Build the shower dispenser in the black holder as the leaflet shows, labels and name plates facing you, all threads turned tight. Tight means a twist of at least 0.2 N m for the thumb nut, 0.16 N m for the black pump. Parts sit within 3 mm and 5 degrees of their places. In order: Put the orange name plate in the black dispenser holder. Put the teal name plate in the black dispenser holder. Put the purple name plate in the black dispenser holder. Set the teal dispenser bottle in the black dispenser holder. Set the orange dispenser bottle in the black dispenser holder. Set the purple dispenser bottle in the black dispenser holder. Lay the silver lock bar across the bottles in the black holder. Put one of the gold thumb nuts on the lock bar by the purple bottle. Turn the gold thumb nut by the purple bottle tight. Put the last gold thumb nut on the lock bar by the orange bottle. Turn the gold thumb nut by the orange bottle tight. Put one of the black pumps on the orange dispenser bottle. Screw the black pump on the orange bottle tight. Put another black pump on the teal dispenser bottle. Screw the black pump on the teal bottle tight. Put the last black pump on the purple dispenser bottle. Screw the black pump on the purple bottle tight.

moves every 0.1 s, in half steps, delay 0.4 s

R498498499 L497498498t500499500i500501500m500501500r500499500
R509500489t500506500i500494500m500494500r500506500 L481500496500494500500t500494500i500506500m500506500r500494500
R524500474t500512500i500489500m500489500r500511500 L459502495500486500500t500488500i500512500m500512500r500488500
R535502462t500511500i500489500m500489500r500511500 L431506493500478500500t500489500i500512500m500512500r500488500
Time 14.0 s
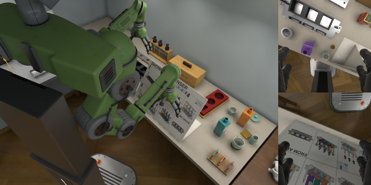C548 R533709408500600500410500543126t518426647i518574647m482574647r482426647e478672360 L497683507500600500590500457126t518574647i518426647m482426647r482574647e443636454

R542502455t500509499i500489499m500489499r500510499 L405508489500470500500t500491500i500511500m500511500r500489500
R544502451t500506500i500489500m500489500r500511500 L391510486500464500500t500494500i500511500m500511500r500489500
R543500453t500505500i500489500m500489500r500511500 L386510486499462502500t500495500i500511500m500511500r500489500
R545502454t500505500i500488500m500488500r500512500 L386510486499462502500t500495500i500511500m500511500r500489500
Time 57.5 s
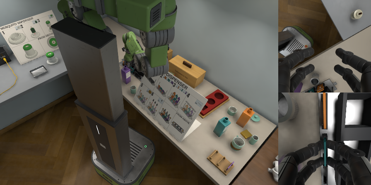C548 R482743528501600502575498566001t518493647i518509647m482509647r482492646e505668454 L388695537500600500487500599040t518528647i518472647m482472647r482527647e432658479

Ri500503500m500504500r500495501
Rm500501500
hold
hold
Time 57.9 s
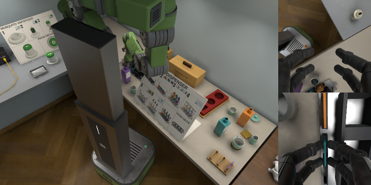C548 R482743528501600502575498566006t518490646i518512647m482511646r482490645e505668454 L388695537500600500487500599040t518528647i518472647m482472647r482527647e432658479

R501476498t500497500i500503500m500503500r500497500
R501450498500506500500
R501426498500530500500
R501410496500554500500
R504400495500572500500
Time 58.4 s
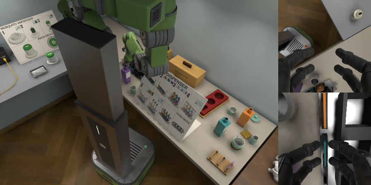C548 R482743528501600502575498566015t518485646i518515647m482515646r482485646e505668454 L388695537500600500487500599040t518528647i518472647m482472647r482527647e432658479

R510400495499580502500
R522408493499582502500
R535422487499582502500
R563452481498584499500
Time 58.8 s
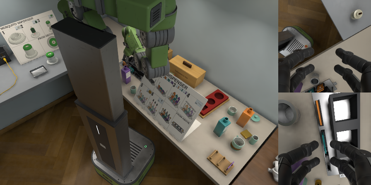C548 R483729528501600502587498549020t518482646i518518647m482518646r482482646e505665453 L388695537500600500487500599040t518528647i518472647m482472647r482527647e432658479

R592478473498584499500
R606494467499582502500
R611500467499584502500
R611502467498584499500
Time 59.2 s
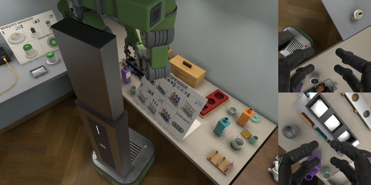C548 R487710527501600502600500492021t518482646i518518647m482518646r482482646e507661452 L388695537500600500487500599040t518528647i518472647m482472647r482527647e432658479

R610500469498584499500
R611500467500582500500
R611502465500582500500
R608502462498584499500
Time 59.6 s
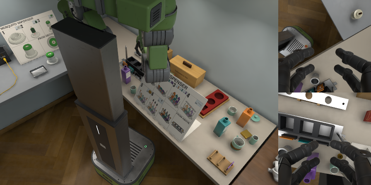C548 R508707521500600502577501436021t518482646i518518647m482518646r482482646e513663445 L389695537500600500487500599040t518528647i518472647m482472647r482527647e432658479

R607500459498584499500
R607500455498584499500
R606500452500584500500
R603500447500584500500
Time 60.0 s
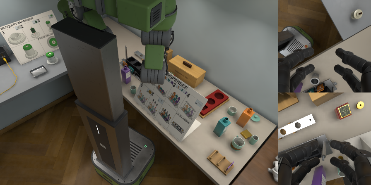C548 R531707514500600502527502404021t518482646i518518647m482518646r482482646e519665440 L388695537500600500487500599040t518528647i518472647m482472647r482527647e432658479

R599500441498582499500
R597500436498582499500
R592500432498582499500e518498487
R586500426498584499500e516498485
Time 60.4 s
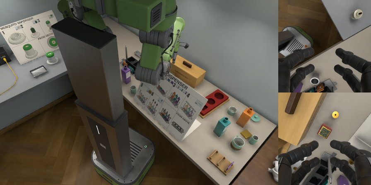C548 R554707506500600502466502406021t518482646i518518647m482518646r482482646e523667438 L389695537500600500487500599040t518528647i518472647m482472647r482527647e432658479

R582500418498584499500e516502485
R577500414501584498500e515500482
R570500411500582500500e513498482
R564500404498582499500e513502482
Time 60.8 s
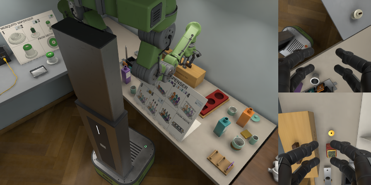C548 R574707493500600501418501442021t518482646i518518647m482518646r482482646e527668435 L389695537500600500487500599040t518528647i518472647m482472647r482527647e432658479

R556500402498582499500e512498481
R551500398498582499500e510498480
R546500395498582499500e512502481
R538500393498582499500e510500480
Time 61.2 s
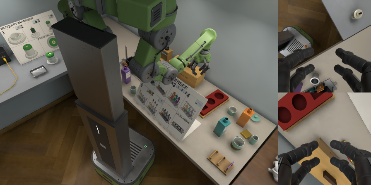C548 R590707475500600502400500500021t518482646i518518647m482518646r482482646e531668432 L389695537500600500487500599040t518528647i518472647m482472647r482527647e432658479

R531500390499584502500e508496479
R523500389499584502500e506500479
R516500389498582499500e502496477 Le500502500
R511498386498582499500
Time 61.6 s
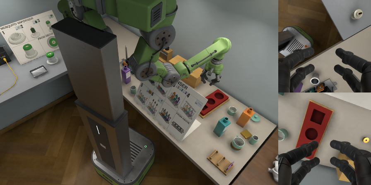C548 R602707454500600501418500557021t518482646i518518647m482518646r482482646e533668428 L389695537500600500487500599040t518528647i518472647m482472647r482527647e432658479

R507498385497582501500
R503500386497582501500
R503500386497582501500
R500500387500582500500
